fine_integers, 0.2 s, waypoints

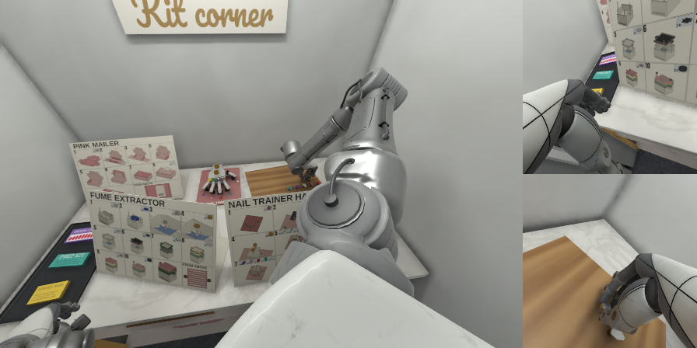R 333 -738 43, 0 0 -100, -49 -87 0, 5, tips 17 40 134, 26 63 135, 6 60 135, -11 43 67. L 469 134 133, 0 0 -100, -100 0 0, 104, tips 9 10 133, 25 -112 135, 6 -113 135, -11 -113 131. Base. Head -53 41. Camera 105 -71 659, 45 -60 -66, -80 -61 0
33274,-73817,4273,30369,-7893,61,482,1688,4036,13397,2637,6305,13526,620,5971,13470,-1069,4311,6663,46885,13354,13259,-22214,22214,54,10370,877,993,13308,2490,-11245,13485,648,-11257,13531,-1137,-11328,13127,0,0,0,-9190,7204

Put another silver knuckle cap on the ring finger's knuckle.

34353,-72904,8141,30694,-6563,47,0,1688,5236,12997,2433,5502,13232,606,5495,13250,-1069,4411,6363,46836,13401,13271,-22220,22218,48,10370,876,993,13308,2490,-11245,13485,648,-11257,13531,-1138,-11329,13127,-3,-1,2,-9168,7211
